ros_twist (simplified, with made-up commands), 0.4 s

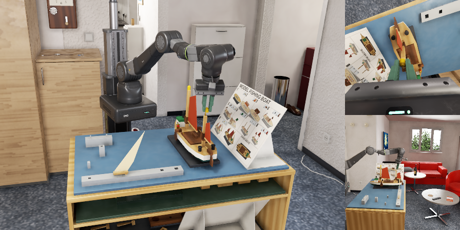R 765 49 271, -19 9 -98, -44 -90 0, 14. Base. Camera 1787 -701 713, -81 47 -35, 49 87 3

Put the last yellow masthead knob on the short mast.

twist: {linear: {x: -0.001, y: -0.004, z: -0.004}, angular: {x: 0.00, y: 0.00, z: 0.00}}
gripper: {position: 0.000}
cmd_vel: {linear: {x: 0.000, y: 0.000}, angular: {z: 0.000}}
